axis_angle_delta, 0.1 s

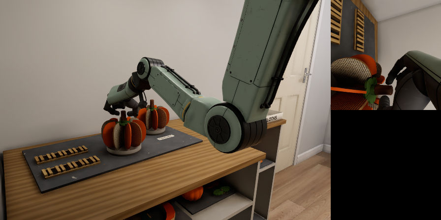R 677 -5 150, 46 -40 -79, 71 71 5, 15, tips 21 32 129, 24 79 130, 8 53 80, -14 49 71. Base. Camera -109 386 386, 77 -59 -24, -60 -80 2

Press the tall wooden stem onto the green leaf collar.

position: -0.2 0.2 0.6; gripper: 1.3; thumb: 0.1 0.2 0.0; index: -0.1 -0.1 0.0; middle: 0.0 0.0 0.7; ring: 0.0 -0.1 0.7
base: 0.0 0.0 0.0
